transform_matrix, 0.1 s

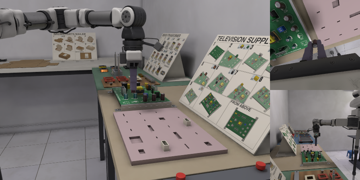R 662 128 98, 0 0 -100, 5 -100 0, 14. Base. Camera 659 -623 279, 1 97 -25, 100 -1 0
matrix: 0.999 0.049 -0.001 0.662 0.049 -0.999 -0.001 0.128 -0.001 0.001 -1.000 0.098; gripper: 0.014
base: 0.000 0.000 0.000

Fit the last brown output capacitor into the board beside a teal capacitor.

matrix: 0.905 -0.426 -0.001 0.667 -0.426 -0.905 0.000 0.157 -0.001 0.001 -1.000 0.098; gripper: 0.000
